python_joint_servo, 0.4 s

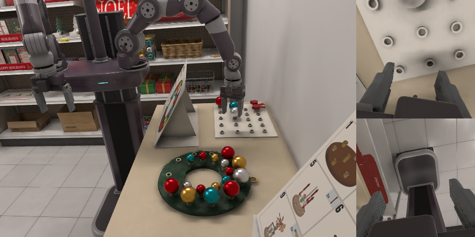R joints -29 5 34 104 0 37 29, 349 -28 262, 0 0 -100, 0 -100 0, 94. L joints 84 42 31 80 1 26 67, 103 606 99, 1 -1 -100, 45 89 0, 61. Torso joints 819. Base. Camera 1136 501 616, -88 -12 -46, -9 99 -8
right.servo_j([-0.503, 0.082, 0.600, 1.819, 0.002, 0.641, 0.501])
right.gripper.move(0.094)
left.servo_j([1.473, 0.734, 0.550, 1.403, 0.023, 0.459, 1.177])
left.gripper.move(0.061)
torso.move(0.819)
base.move(0.000, 0.000, 0.000)

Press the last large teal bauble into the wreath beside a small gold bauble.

right.servo_j([-0.503, 0.082, 0.601, 1.820, 0.001, 0.640, 0.503])
left.servo_j([1.698, 0.785, 0.516, 1.338, 0.002, 0.507, 0.971])
